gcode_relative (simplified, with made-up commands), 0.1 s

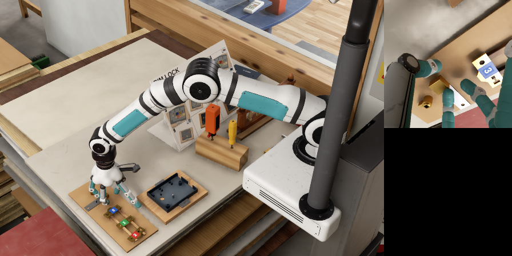R 591 392 33, 1 1 -100, 3 100 1, 37, tips 0 -27 147, 113 -37 129, 16 22 147, -14 20 144, -113 -37 129. Base. Camera -429 1007 1303, 54 -54 -64, -71 -71 0

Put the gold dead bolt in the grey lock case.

G91 G1 X0.8 Y0.7 Z5.9 A0.0 B0.0 C0.0 S41.5
